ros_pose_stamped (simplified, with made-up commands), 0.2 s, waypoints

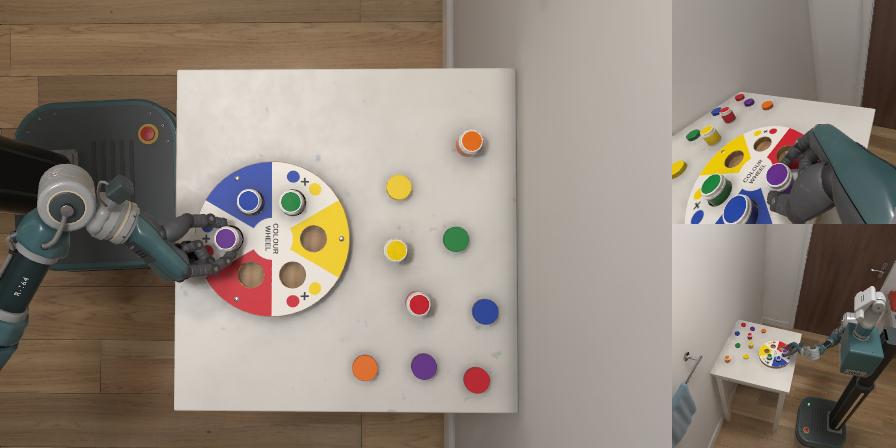R 402 -154 55, 73 19 -65, 24 -97 -2, 19, tips 14 23 124, 15 68 125, 6 45 62, -10 42 56, -22 41 51. Camera 589 -172 1052, -2 3 -100, 100 -4 -3
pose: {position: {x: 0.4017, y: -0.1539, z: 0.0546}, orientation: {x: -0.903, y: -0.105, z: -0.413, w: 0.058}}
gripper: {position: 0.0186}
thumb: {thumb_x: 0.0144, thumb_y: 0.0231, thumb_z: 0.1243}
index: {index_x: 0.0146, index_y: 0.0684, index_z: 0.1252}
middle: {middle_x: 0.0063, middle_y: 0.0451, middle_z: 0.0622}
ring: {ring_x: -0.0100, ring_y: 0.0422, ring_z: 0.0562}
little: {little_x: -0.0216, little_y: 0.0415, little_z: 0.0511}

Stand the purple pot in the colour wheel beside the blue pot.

pose: {position: {x: 0.4013, y: -0.1537, z: 0.0433}, orientation: {x: -0.903, y: -0.106, z: -0.413, w: 0.058}}
gripper: {position: 0.0033}
thumb: {thumb_x: 0.0160, thumb_y: 0.0410, thumb_z: 0.1202}
index: {index_x: 0.0173, index_y: 0.0507, index_z: 0.1204}
middle: {middle_x: 0.0063, middle_y: 0.0447, middle_z: 0.0624}
ring: {ring_x: -0.0105, ring_y: 0.0418, ring_z: 0.0567}
little: {little_x: -0.0210, little_y: 0.0407, little_z: 0.0517}
